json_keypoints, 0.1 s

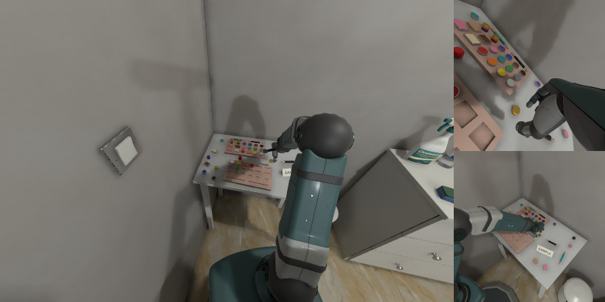R 595 -209 55, -3 -8 -100, 96 -28 0, 21, tips 15 21 124, 15 72 125, 6 43 74. Base. Camera 22 160 687, 72 -11 -68, -15 -99 0
{"arm": {"points": [598.3, -199.8, 174.6, 575.5, -203.1, 55.0, 615.0, -214.7, 54.9], "thumb": [14.8, 21.4, 123.9], "index": [15.3, 72.0, 125.2], "middle": [6.5, 43.0, 74.2]}, "base": [0.0, 0.0, 0.000]}

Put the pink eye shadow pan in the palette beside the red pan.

{"arm": {"points": [602.3, -249.8, 174.7, 579.1, -254.5, 55.3, 617.7, -268.0, 55.3], "thumb": [14.9, 21.1, 123.9], "middle": [6.4, 43.3, 73.5]}, "base": [0.1, 0.0, 0.000]}
